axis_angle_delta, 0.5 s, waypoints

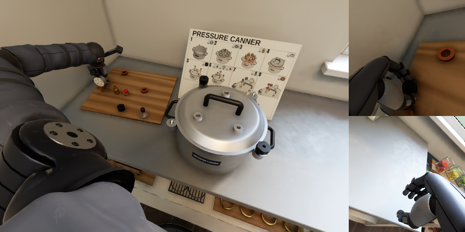R 482 -300 98, 0 0 -100, 96 27 0, 34, tips 16 22 124, 21 71 125, 4 72 125, -13 72 121, -28 74 109. L 394 763 38, 0 0 -100, -26 -96 0, 27, tips 15 -24 124, 24 -66 125, 7 -67 125, -10 -40 62, -21 -39 57. Base. Head 41 50. Camera 109 52 558, 49 42 -76, 66 -75 0

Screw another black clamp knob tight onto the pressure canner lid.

right position: 0.0 -0.1 0.1; rotation: 0.54 -0.53 -0.65 0.3; gripper: 3.4; thumb: 0.0 0.0 0.0; index: 0.0 0.1 0.0; little: 0.0 0.0 0.0
left position: 3.8 -7.3 6.0; rotation: 0.01 -0.01 -1.00 10.9; gripper: 1.2; thumb: 0.1 -1.3 -0.3; index: -0.1 0.7 -0.1; middle: -0.1 0.7 -0.2; ring: 0.0 -0.1 -0.6; little: 0.0 -0.1 -0.4
base: 0.0 0.0 0.0
